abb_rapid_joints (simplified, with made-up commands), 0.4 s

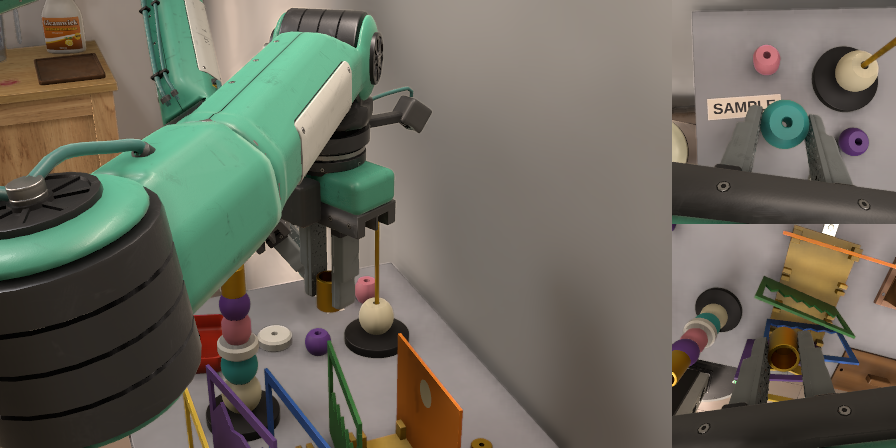R joints 102 53 -95 113 -82 92 -150, 529 -253 198, -1 -1 -100, 49 -87 0, 23. L joints 106 17 -124 114 51 -59 -76, 580 17 71, 57 -10 -82, -18 -98 0, 36. Torso joints 490. Camera 344 -905 590, 25 86 -44, 96 -29 -2
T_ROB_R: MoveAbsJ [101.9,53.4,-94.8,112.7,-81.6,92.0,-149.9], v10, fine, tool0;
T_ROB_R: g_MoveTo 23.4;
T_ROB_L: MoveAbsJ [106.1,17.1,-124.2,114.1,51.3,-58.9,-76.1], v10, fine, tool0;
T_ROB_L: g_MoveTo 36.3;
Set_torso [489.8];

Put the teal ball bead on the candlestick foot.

T_ROB_R: g_MoveTo 0.5;
T_ROB_L: MoveAbsJ [113.3,12.8,-117.4,110.2,65.6,-61.2,-82.7], v300, fine, tool0;
T_ROB_L: g_MoveTo 30.4;
